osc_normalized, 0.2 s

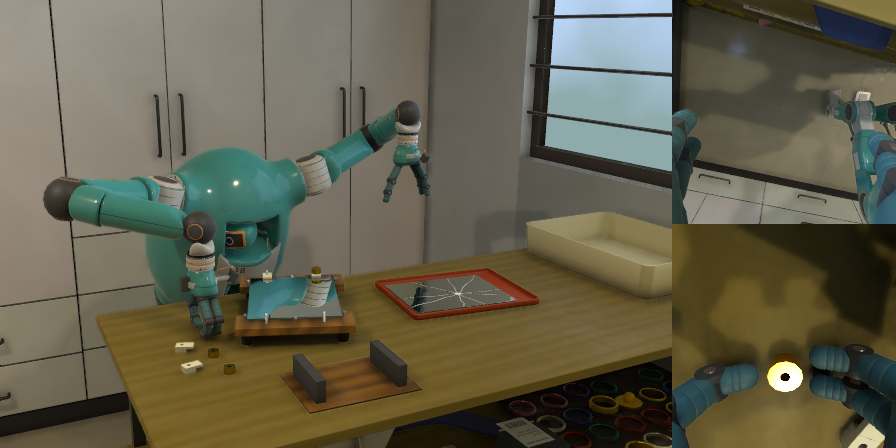R 465 -317 1, 1 -1 -100, 100 -9 1, 34, tips 0 -26 129, 12 25 131, -12 25 131. L 270 450 171, -1 0 -100, 0 -100 0, 126, tips 0 75 145, 12 -74 147, -12 -74 147. Base. Camera 1829 -1001 640, -77 59 -26, 61 79 0

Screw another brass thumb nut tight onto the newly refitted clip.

[0.000, 0.000, 0.000, 0.000, 0.000, 0.000, 0.76, 0.000, 0.035, 0.003, 0.000, -0.035, 0.000, 0.000, -0.038, 0.000, 0.000, 0.000, 0.000, 0.000, 0.000, 0.000, -1.00, 0.000, 0.000, 0.000, 0.000, 0.000, 0.000, 0.000, 0.000, 0.000, 0.000, 0.000, 0.000]
